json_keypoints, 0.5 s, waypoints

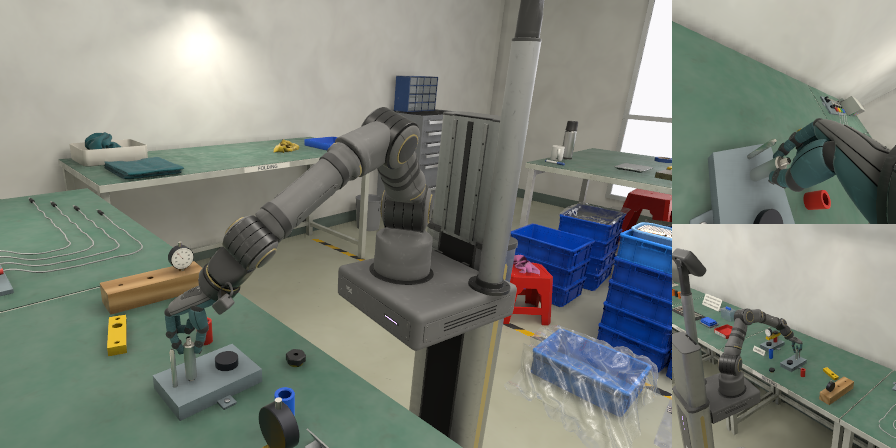R 582 91 888, 0 0 -100, 70 -71 0, 5, tips 9 27 105, 17 50 106, 5 38 58. Base. Camera 744 762 1324, -52 -79 -32, -84 54 3
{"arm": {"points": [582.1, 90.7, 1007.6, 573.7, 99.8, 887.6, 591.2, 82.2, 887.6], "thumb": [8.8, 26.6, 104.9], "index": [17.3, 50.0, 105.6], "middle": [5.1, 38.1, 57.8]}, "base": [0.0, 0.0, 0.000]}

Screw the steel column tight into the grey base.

{"arm": {"points": [582.1, 90.9, 1007.7, 571.7, 102.1, 887.7, 593.2, 80.4, 887.7], "thumb": [15.0, 22.3, 104.6], "index": [12.5, 55.0, 105.7], "middle": [5.1, 38.0, 57.0]}, "base": [-0.1, 0.0, 0.000]}
